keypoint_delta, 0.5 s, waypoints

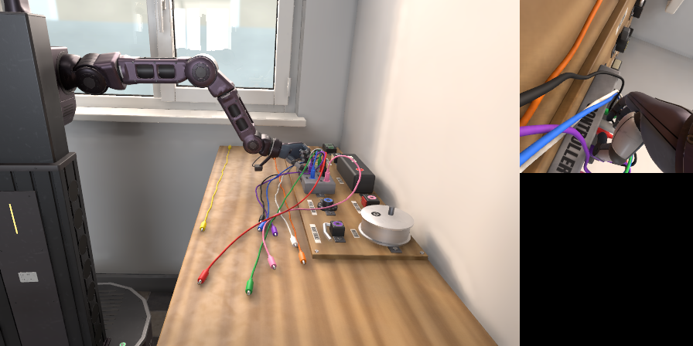R 176 364 1018, 74 38 -56, 62 -6 78, 12, tips 14 22 91, 14 57 92, 5 36 61, -9 34 54, -19 34 48. Base. Camera 420, 1 36 93, 100 -3 0

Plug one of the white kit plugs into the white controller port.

R494498504502499504497500496t500500500i500499500m500501503r500499502l501500501 B500500500
